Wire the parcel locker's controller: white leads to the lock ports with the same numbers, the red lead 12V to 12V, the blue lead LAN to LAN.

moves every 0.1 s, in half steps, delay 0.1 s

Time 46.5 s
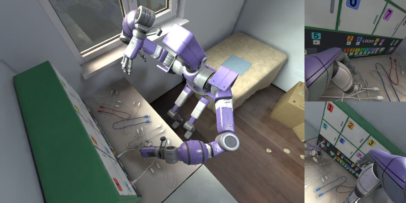C557 R474628389500600500431500428096t515488623i521606624m504606625r487607622e458628454 L475720319472564571591495540012t515473625i515434625m506456574r490460566e584690308

L517492507498528505500
L514494506500520504500
L511496504499514503500
L506498504
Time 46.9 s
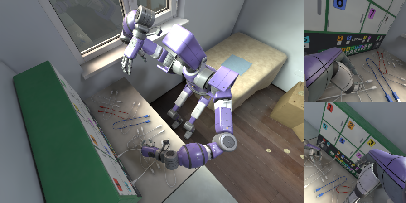C557 R474628389500600500431500428096t515488623i521606624m504606625r487607622e458628454 L479718321484564575598500522012t515473625i515434625m506456574r490460566e582692309

L503498501
hold
hold
hold
B500496501
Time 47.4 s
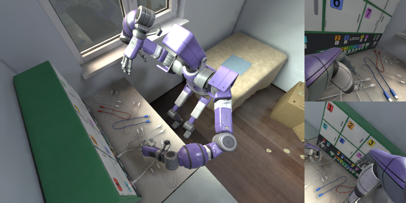C557 R474628389500600500431500428096t515488623i521606624m504606625r487607622e458628454 L480717321486564575598500519012t515473625i515434625m506456574r490460566e582692309

B500490502
B501482503
B501476505
B501471506
